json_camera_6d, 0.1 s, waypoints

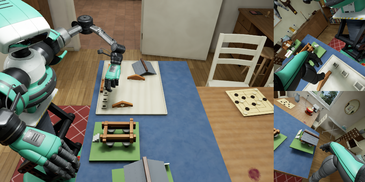R -218 189 564, -2 76 65, 99 10 -9, 96, tips 15 -12 123, 21 106 124, 4 106 125, -13 107 122, -28 104 102. L -148 -21 1209, -2 77 64, 27 -61 75, 26, tips 15 -26 125, 24 -68 126, 6 -67 125, -10 -41 66, -22 -39 59. Base. Camera 915, 3 -76 -64
{"right": {"position": [-0.218, 0.189, 0.564], "rotation": [0.131, -0.638, 0.759, 0.991, 0.101, -0.085], "gripper": 0.096, "thumb": [0.015, -0.012, 0.123], "index": [0.021, 0.106, 0.124], "middle": [0.004, 0.106, 0.125], "ring": [-0.013, 0.107, 0.122], "little": [-0.028, 0.104, 0.102]}, "left": {"position": [-0.148, -0.021, 1.209], "rotation": [-0.964, -0.186, 0.191, 0.266, -0.609, 0.747], "gripper": 0.026, "thumb": [0.015, -0.026, 0.125], "index": [0.024, -0.068, 0.126], "middle": [0.006, -0.067, 0.125], "ring": [-0.010, -0.041, 0.066], "little": [-0.022, -0.039, 0.059]}, "base": [0.000, 0.000, 0.000]}

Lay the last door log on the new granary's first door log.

{"right": {"position": [-0.218, 0.189, 0.564], "rotation": [0.131, -0.637, 0.759, 0.991, 0.105, -0.083], "gripper": 0.096, "thumb": [0.015, -0.012, 0.123], "index": [0.021, 0.106, 0.124], "middle": [0.004, 0.106, 0.125], "ring": [-0.013, 0.107, 0.122], "little": [-0.028, 0.104, 0.102]}, "left": {"position": [-0.200, -0.066, 1.317], "rotation": [-0.486, -0.579, 0.655, 0.873, -0.296, 0.387], "gripper": 0.026, "thumb": [0.014, -0.026, 0.125], "index": [0.024, -0.068, 0.126], "middle": [0.006, -0.067, 0.125], "ring": [-0.010, -0.041, 0.065], "little": [-0.021, -0.039, 0.059]}, "base": [0.000, -0.001, 0.000]}
